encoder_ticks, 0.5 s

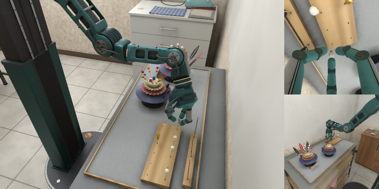R joints 6 33 63 -27 -68 -134, 599 -97 97, -2 2 -100, -67 74 3, 22, tips 0 -20 153, 16 9 152, -16 9 153. Torso joints 792. Base. Camera 638 -674 675, -24 74 -63, 95 30 -1
2116,2425,2759,1745,1278,522,22,0,-20,153,16,9,152,-16,9,153,792,0,0,2048

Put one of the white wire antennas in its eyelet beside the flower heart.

2115,2427,2752,1744,1282,525,0,0,-10,153,9,6,152,-7,4,153,792,0,0,2048
